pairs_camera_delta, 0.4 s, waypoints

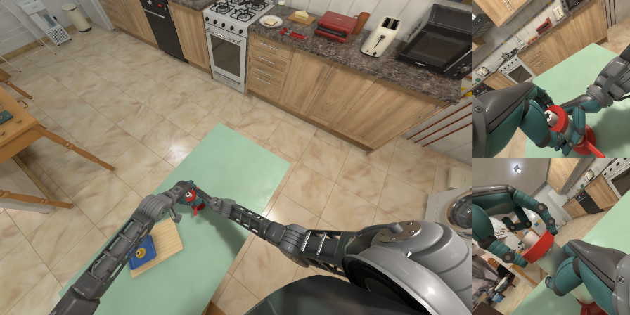R -258 225 804, -92 38 3, -34 -84 42, 0, tips 16 41 121, 22 59 122, 5 49 122, -12 56 119. L -224 177 745, -2 45 89, -40 82 -42, 51, tips 17 -14 125, 24 -81 125, 6 -80 125, -10 -43 56. Base. Camera 1740, 0 -44 -90

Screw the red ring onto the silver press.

R: position x=+0 y=+1 z=+0 rotation rx=+0.3 ry=+0.1 rz=+0.0 thumb thumb_x=+1 thumb_y=+22 thumb_z=-10 index index_x=-1 index_y=-8 index_z=-3 middle middle_x=+0 middle_y=-4 middle_z=-2 ring ring_x=+0 ring_y=-3 ring_z=-1 | L: position x=+0 y=-5 z=-1 rotation rx=+0.1 ry=+16.5 rz=+31.9 grip=-15 thumb thumb_x=+1 thumb_y=-41 thumb_z=-13 index index_x=-2 index_y=+20 index_z=-4 middle middle_x=+0 middle_y=+21 middle_z=-7 ring ring_x=+0 ring_y=+0 ring_z=+0
